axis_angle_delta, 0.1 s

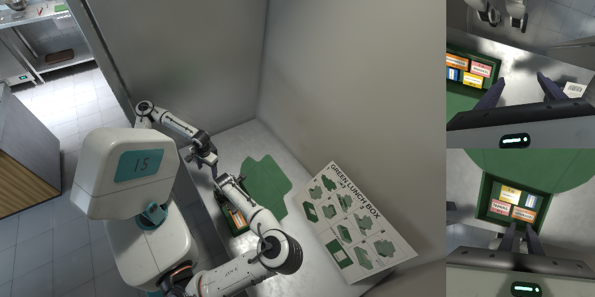R 349 -29 151, 11 0 -99, 0 -100 0, 29. L 363 214 131, 0 0 -100, -31 95 0, 90. Base. Camera 141 -346 1066, 31 54 -78, 84 -55 -4

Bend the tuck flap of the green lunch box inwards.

right position: 0.0 -0.1 0.0; rotation: 0.97 -0.25 0.05 0.1
left position: 0.0 -0.1 0.0; rotation: 0.90 0.43 0.04 0.2
base: 0.0 0.0 1.3
